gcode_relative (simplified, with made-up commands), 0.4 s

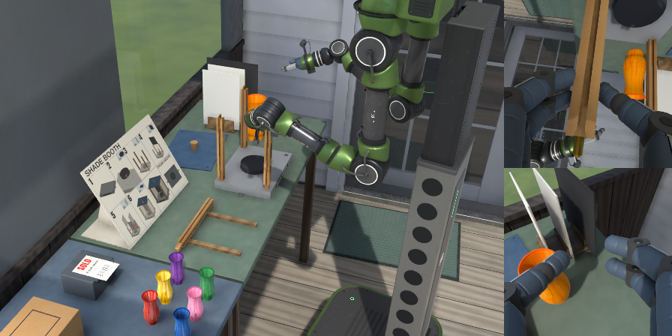R 599 -335 1148, 84 -29 -46, -31 -95 4, 32, tips 0 -25 146, 12 23 146, -12 23 147. L 464 91 1100, 7 -72 -69, 99 15 -6, 15, tips 0 14 145, 12 -18 146, -12 -18 146. Base. Camera -376 1708 2123, 41 -73 -54, -87 -49 1

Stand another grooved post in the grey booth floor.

T1 G91 G1 X0.0 Y0.0 Z0.0 A0.0 B0.0 C0.0 S32.0
T2 G91 G1 X0.2 Y0.2 Z-20.1 A0.0 B0.0 C0.0 S0.3
T2 M100 (middle) 0.0 0.3 -1.2
